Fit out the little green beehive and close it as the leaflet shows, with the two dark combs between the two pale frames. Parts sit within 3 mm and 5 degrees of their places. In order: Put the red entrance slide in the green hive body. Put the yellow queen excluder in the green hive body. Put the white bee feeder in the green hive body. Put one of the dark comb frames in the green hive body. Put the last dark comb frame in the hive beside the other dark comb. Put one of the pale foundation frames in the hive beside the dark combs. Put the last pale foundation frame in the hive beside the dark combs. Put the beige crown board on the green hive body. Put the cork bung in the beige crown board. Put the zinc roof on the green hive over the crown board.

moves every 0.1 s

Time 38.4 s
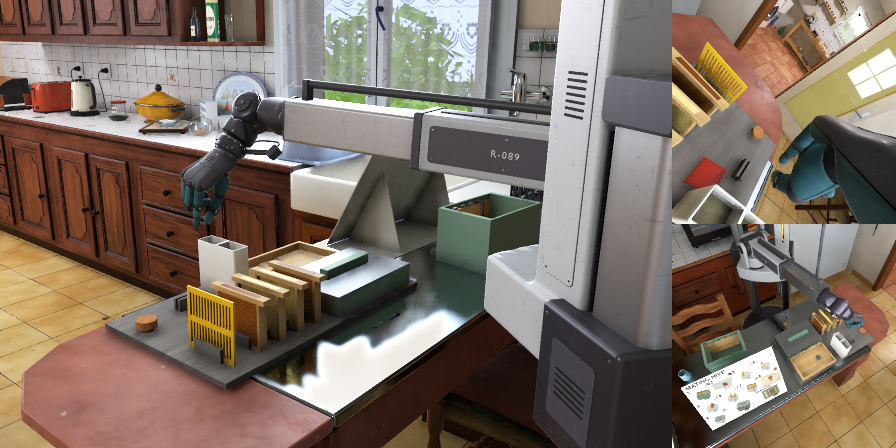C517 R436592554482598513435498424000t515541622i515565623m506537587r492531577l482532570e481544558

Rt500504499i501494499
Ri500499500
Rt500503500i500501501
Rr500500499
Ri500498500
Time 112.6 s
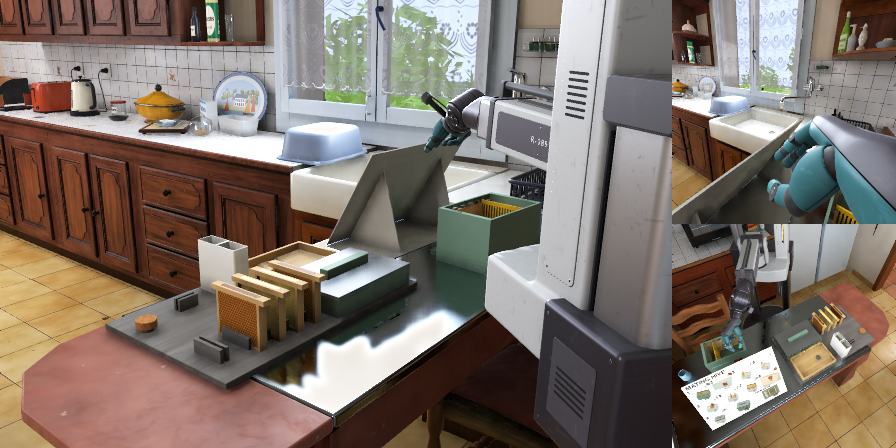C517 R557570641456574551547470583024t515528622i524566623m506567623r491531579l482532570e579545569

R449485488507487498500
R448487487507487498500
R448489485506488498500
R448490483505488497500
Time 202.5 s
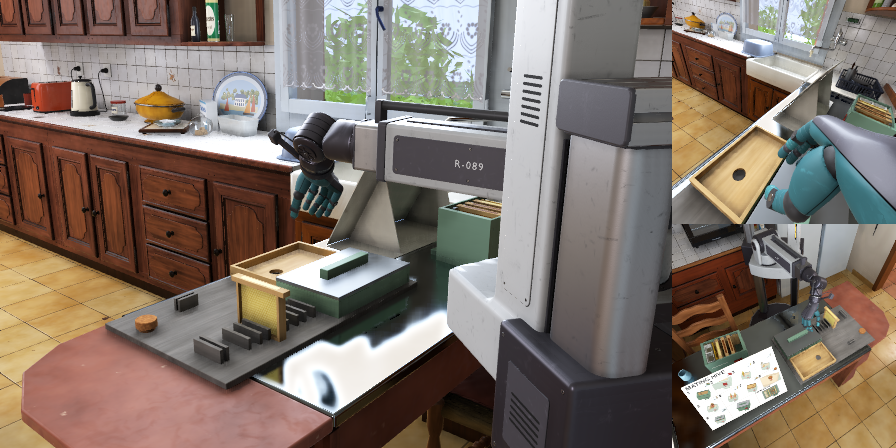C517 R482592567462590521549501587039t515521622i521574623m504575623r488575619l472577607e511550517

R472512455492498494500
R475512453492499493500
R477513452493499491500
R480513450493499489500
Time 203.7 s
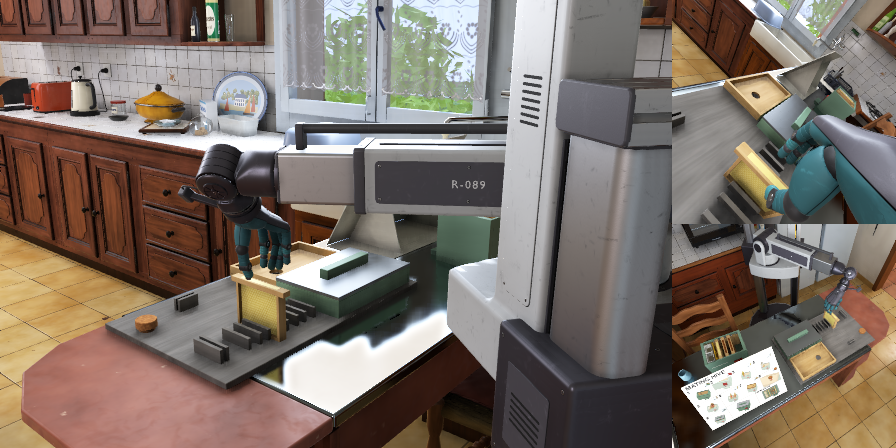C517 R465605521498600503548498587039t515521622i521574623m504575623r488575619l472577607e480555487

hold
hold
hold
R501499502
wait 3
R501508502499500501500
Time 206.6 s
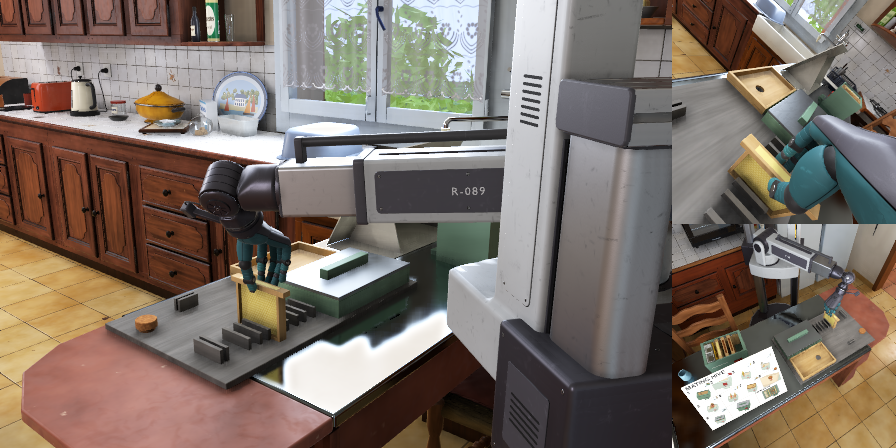C517 R465612521497600502548499588017t515530622i521563623m504560623r488556620l472559608e481561488

Rt502520493i500494498m500494498
Rt502523491i500490497m500493497r500497499
Rt501521492i500489497r500496499
Rt501519492m501492497r500496498
hold
Rt501520492r501497499
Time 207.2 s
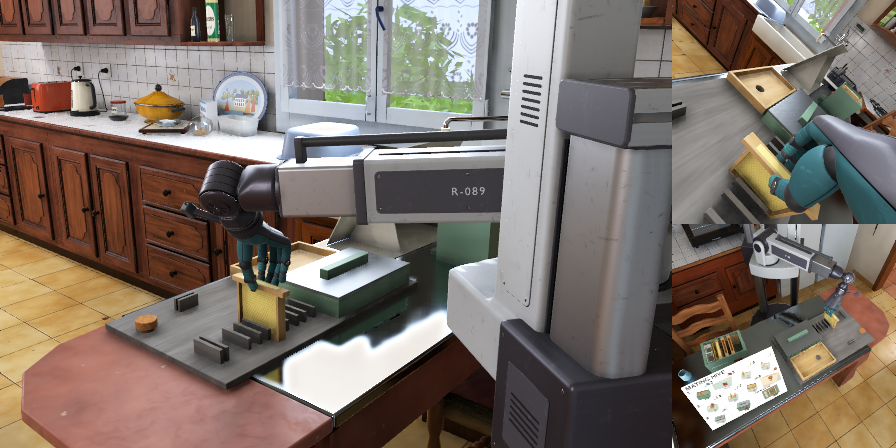C517 R465612521497600502548499588013t516533622i521563622m504560623r487556619l472558608e481561488

Rr501497499
R501495501
R501488501
R501482501
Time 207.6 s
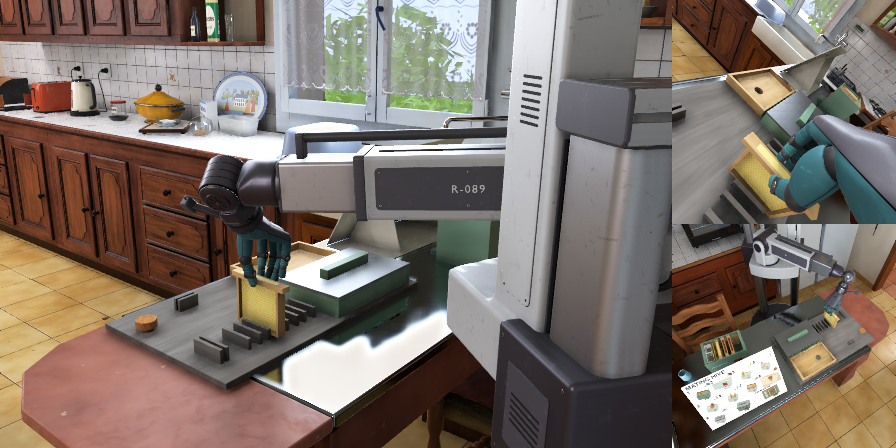C517 R465609521497600502548499588013t516533622i521563622m505560623r488556620l472558608e481559488

R501478501
R501479501
R500484502
R500490502
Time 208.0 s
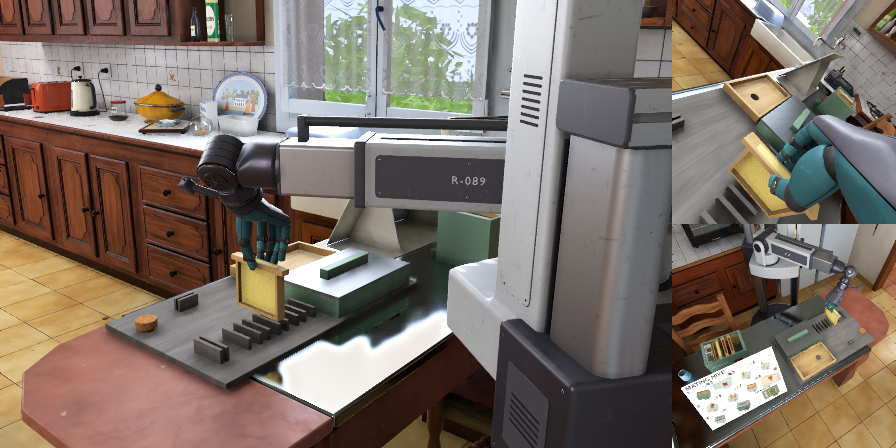C517 R465602521497600502548500588013t516533622i521563622m505560623r488556619l472558608e481552488

hold
R501499501
hold
hold
R508494509
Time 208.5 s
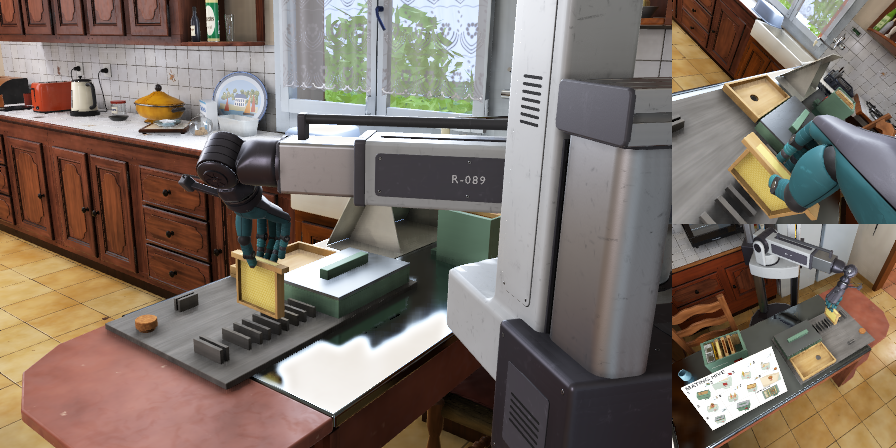C517 R465601521497600502548499588013t516533622i521563622m505560623r488556619l472558608e481552488

R515489518
R525485529500501500500
R531484535t500519493r500496498
R535484539500501500500
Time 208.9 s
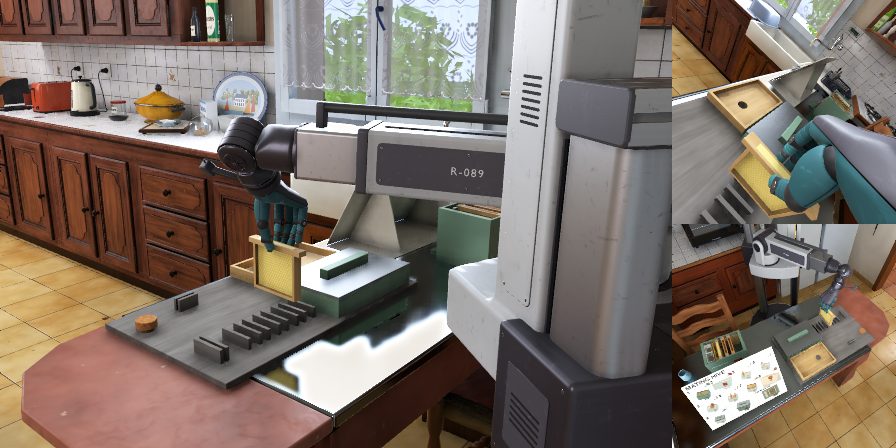C517 R474596532497600502549500587013t516533622i521563622m505560623r488556619l472558608e489547496

R536485540
R537486541500501500500
R538487540500501499500
R539487540
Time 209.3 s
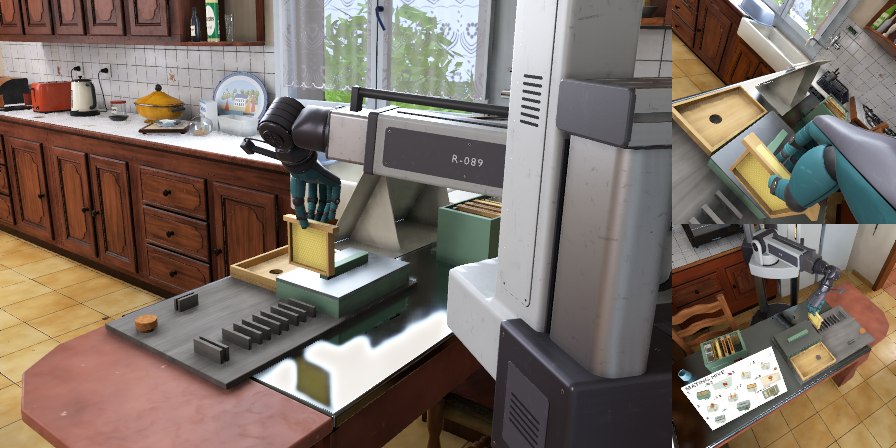C517 R490590548497600501550500587013t516533622i521563622m505559623r487556619l472558608e502542509

R539487539501501499500
R540488539
R541488539501501500500
R541489538
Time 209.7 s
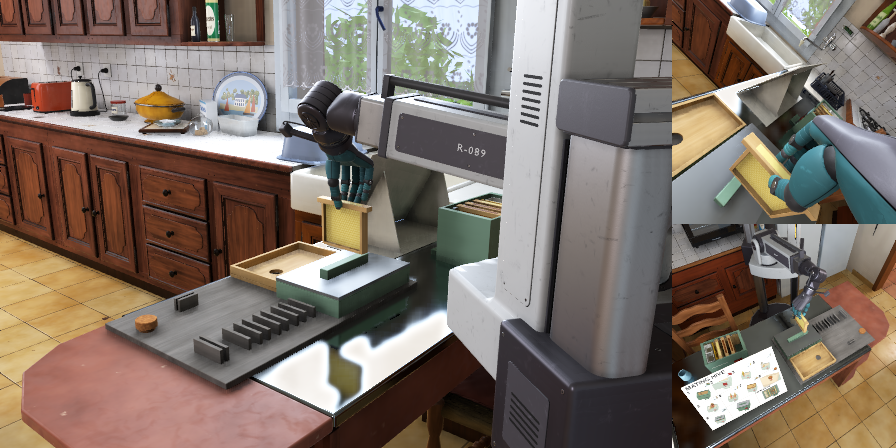C517 R506585563497600502551500586013t516533622i521563622m505559623r487556619l472558608e516538521

R541489537500501500500
R542489537500502499500
R542490537t499520492r501498499
R543491537501501499500
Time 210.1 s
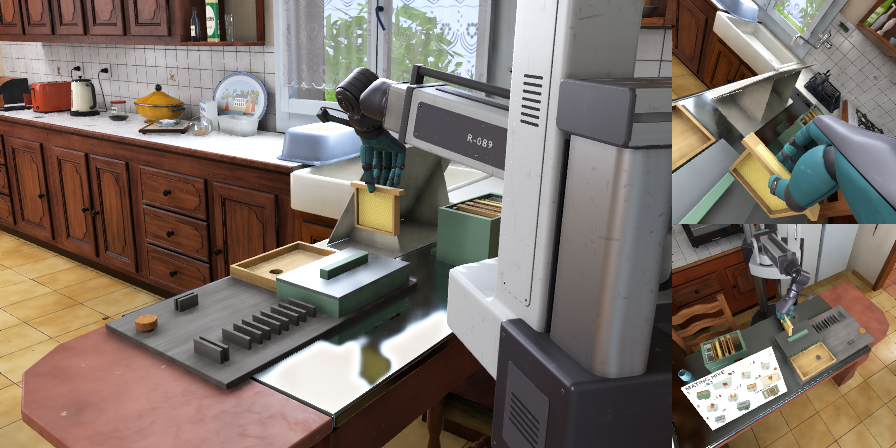C517 R524580578498600501552500585013t516533622i521563622m505559623r487556619l472558608e530535534

R542492535
R543492535501501500500
R544492535
R545493534500501499500
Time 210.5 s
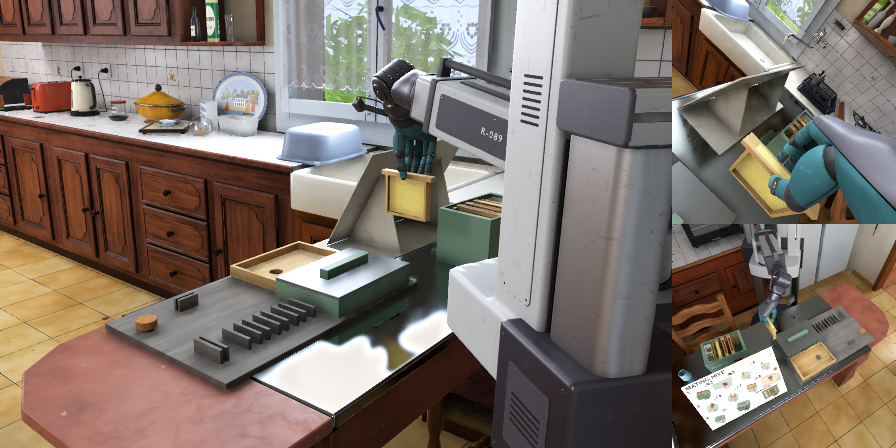C517 R542577592498600502553500585013t516533622i521563622m505559623r488556619l472558608e544532545

R545494534500501499500
R546495534501502499500
R546496533
R546498532
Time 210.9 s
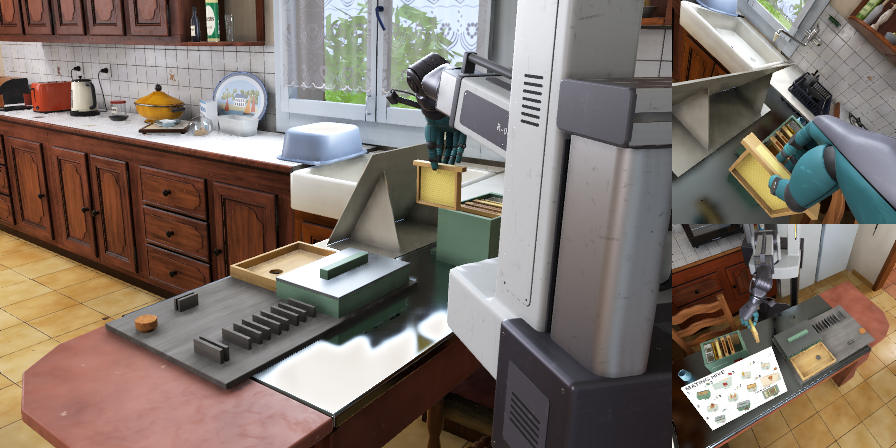C517 R560574606498600502554499584013t516533622i521563622m505559623r488556619l472558608e558530557

R546501532500501500500
R542505529
R537509524
R526514517501501499500
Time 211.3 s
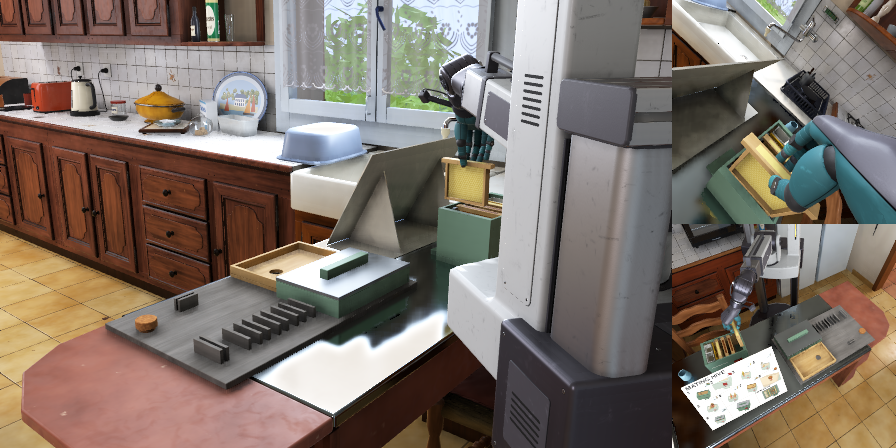C517 R578576617498600502555500584013t516533622i521563622m505559623r488556619l472558608e572531567

R515515510
R506510505
hold
Ri499490498m500492496
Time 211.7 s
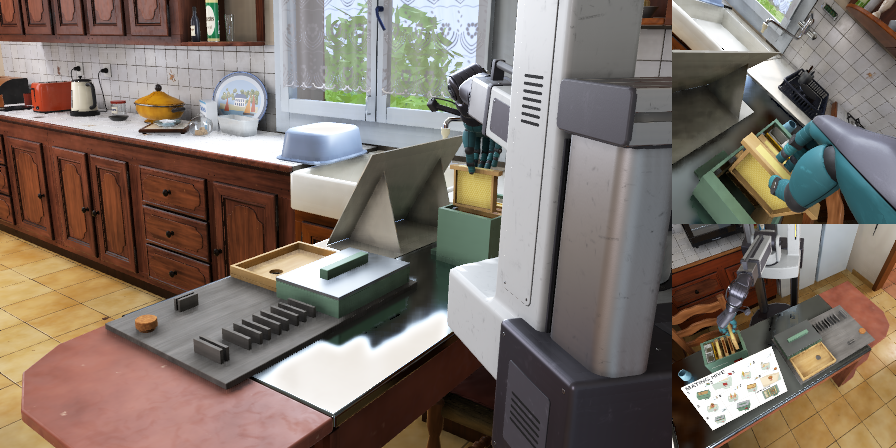C517 R582580620499600502556499583013t516533622i521563622m505559623r488556619l472558608e575535569

hold
hold
hold
hold
R500501500
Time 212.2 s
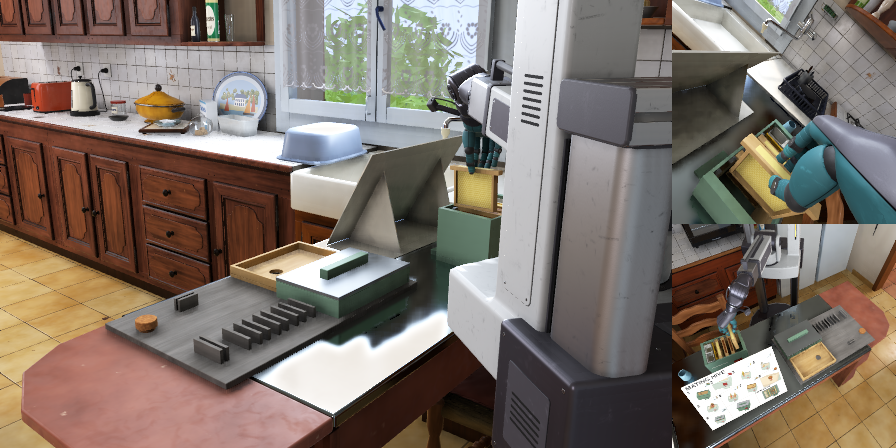C517 R582580620499600503556498583013t516533622i521562623m504559623r488556619l472558608e575535569

hold
hold
hold
R501507500501500503500
